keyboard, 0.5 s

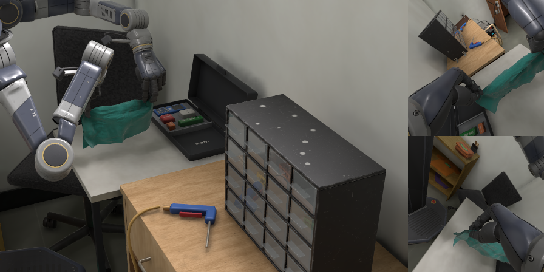R -343 853 1727, 1 100 1, -46 0 89, 0, tips 14 36 126, 23 47 125, 7 49 126, -10 43 55, -22 42 51. L -173 852 1814, 0 100 0, -46 0 89, 0, tips 12 -45 124, 24 -46 124, 6 -59 124, -10 -42 60, -22 -40 55. Base. Camera 996, 0 48 88, 100 0 0

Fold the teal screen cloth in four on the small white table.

R> r1 L> r1 thumb 0 -2 0 index 0 1 0 middle 0 1 0 little 0 0 -1
